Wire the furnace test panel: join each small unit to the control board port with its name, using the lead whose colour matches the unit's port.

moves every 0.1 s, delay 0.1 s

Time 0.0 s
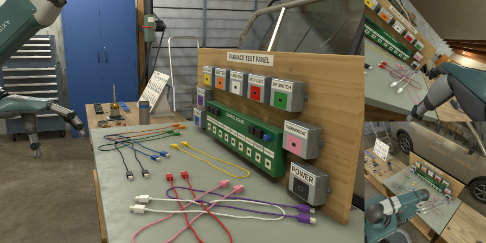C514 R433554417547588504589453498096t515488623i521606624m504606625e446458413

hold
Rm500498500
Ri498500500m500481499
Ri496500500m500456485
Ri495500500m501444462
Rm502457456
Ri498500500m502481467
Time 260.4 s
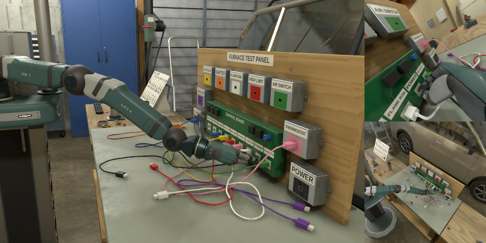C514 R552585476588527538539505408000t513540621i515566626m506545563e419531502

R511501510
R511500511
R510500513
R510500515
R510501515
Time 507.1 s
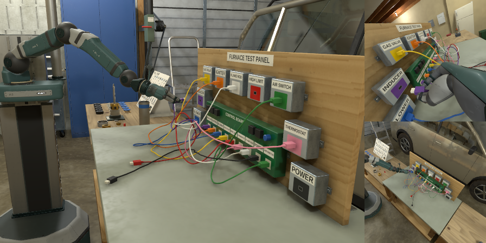C514 R499562585582547533535504406005t514532624i516559626m507545563e373497619

R515503500
R508501500
R504500500
R503500500
hold
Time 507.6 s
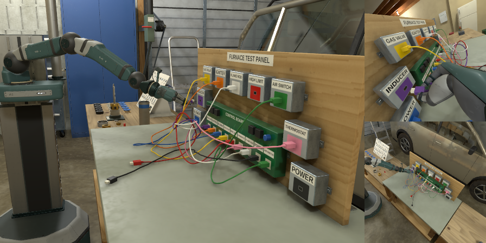C514 R505563585582547534536505407005t514532624i516559626m507545563e375503619

R500500500500500500500
R500500500
hold
hold
hold
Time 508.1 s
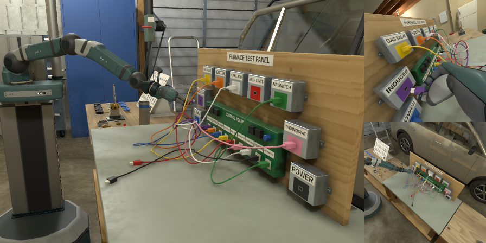C514 R506564585582546534536505407005t514532624i516559626m507545563e375504619

hold
R502505500503501496500
R504511501506503493500
R506517502510504489500
R507519502513505487500
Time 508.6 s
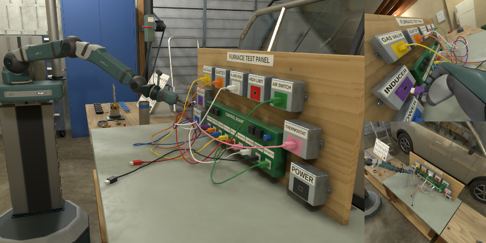C514 R508567586587536534533509406005t514532624i516559626m507545563e376509619

R507519502513504487500
R508517503511503489500
R509511503507502493500
R509504503503500497500t503519494i503481493
R508500502
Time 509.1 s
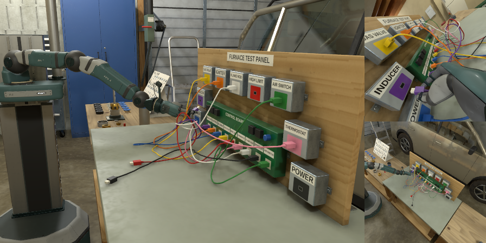C514 R512574587592517534531519407005t514532624i516559626m507545563e378525620

R506499501
R502498500
R499496499
R498493499
R498492499
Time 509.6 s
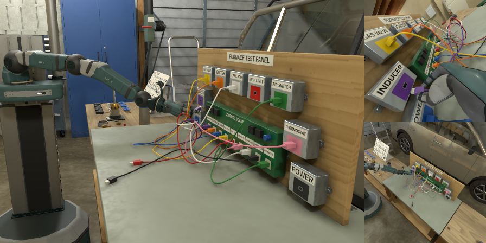C514 R514573588592517534531519407005t515532624i517559626m507545563e378527621

R498492499
R498494499
hold
hold
R498500500
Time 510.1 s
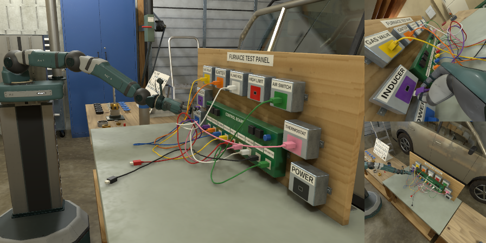C514 R513570587592517534531519407004t513532624i517559626m507545563e378523620

R496500499
R492500498500501499500
R489498497
R488492497
R490487498
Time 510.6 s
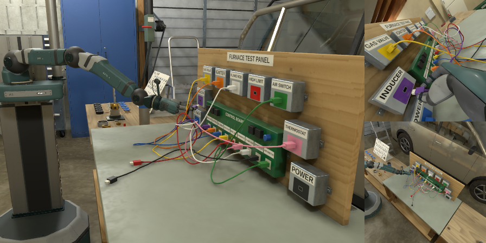C514 R510570586593516533530519407005t514532624i517559626m507545563e378518620

R494487499
R497491499500500501500
R499494500
R499496500
R499498500
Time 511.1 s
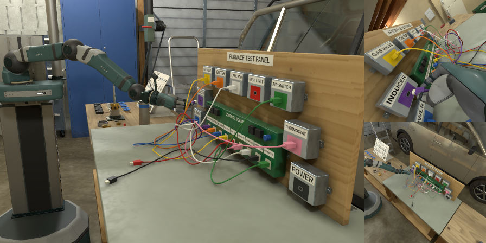C514 R507564585593516533530519406005t514532624i517559626m507545563e376510620

R500499500
hold
hold
hold
hold
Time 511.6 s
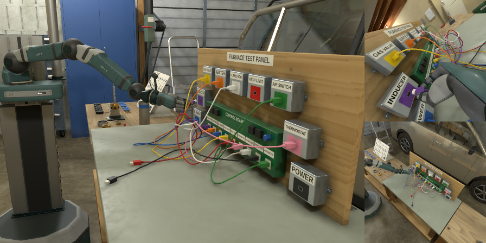C514 R507564585593517533530519406005t514532624i517559626m507545563e376509620

hold
hold
hold
hold
hold
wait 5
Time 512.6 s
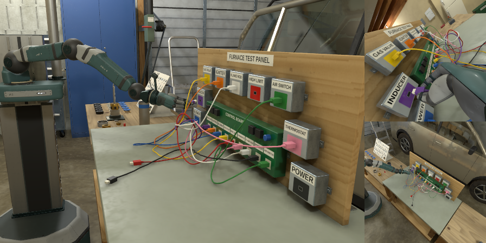C514 R507564585593517533530519406005t514532624i517559626m507545563e376509620

hold
hold
hold
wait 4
R502499501497499502500
R504498502494498504500
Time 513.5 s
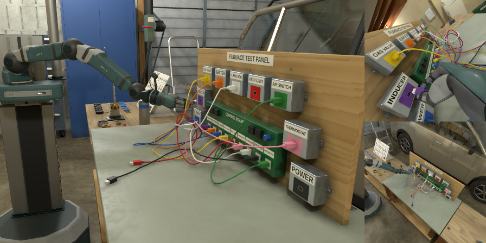C514 R507564586593518533530518406005t514532624i517559626m507545563e376510620

R506497502493497505500
R507497502493497504500
R506498502495498503500
R505499502
R504499502
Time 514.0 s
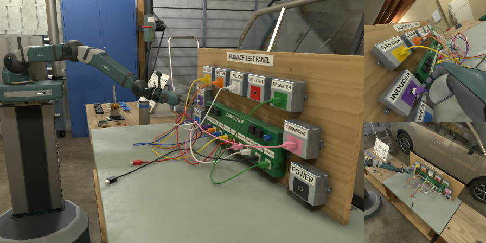C514 R511563587590527534533511406005t514532624i517559626m507545563e377512620

R503500501
R503500501500500500500
R503500501
hold
hold
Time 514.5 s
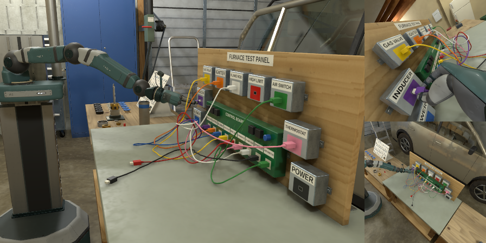C514 R512563587590527535533511406004t513532624i517559626m507545563e377514620

hold
hold
hold
R501500499
R502500500500500500500
R502499500
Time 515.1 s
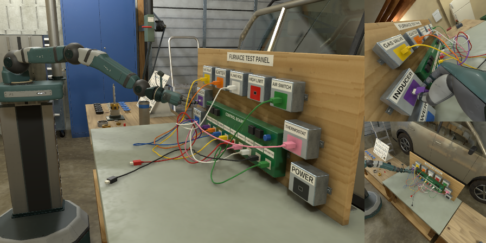C514 R512563587590527535533511406004t513532624i517559626m507545563e377514620

R502497500
R502497500
R502497501
R503498501
R503499501
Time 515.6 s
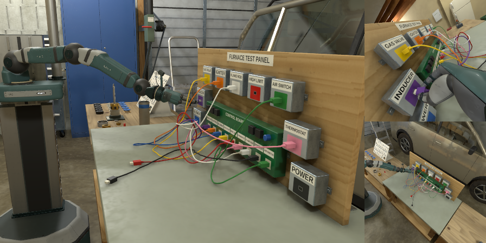C514 R513563588590527535533511406004t511533624i517559626m507545563e377514621

R503499502
R503499503
R502499503500499499500
R501499504
R502499504
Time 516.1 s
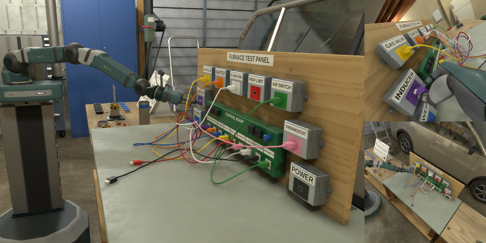C514 R513563588590527535533511406004t511533624i517559626m507545563e377514621

R503499504
R503499505
hold
hold
hold
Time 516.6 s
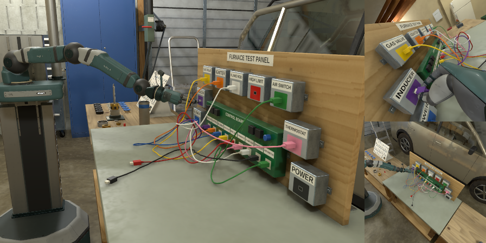C514 R512563588590527535534511406004t512534624i516560626m507545563e377514621

R503498507t506529488i505469485m500500501
R502496509500499500500t509541478i509458474
Rt509542477i509457473
Ri509456472m500501500
R503498508t509541477
R505498510i510454472
